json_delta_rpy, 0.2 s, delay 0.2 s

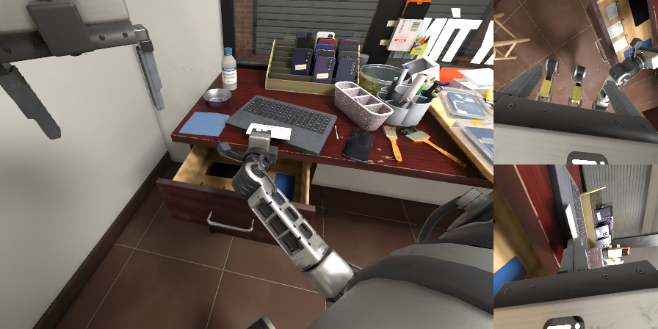R 510 -357 207, 70 -70 -16, 11 -11 99, 0. L 403 -26 441, 0 0 -100, 0 -100 0, 110. Camera 110 -44 580, 61 -38 -69, -53 -85 0

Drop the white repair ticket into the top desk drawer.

{"right": {"position": {"x": -6.3, "y": 2.8, "z": 10.2}, "rotation": {"roll": 2.4, "pitch": 2.3, "yaw": 0.0}}}
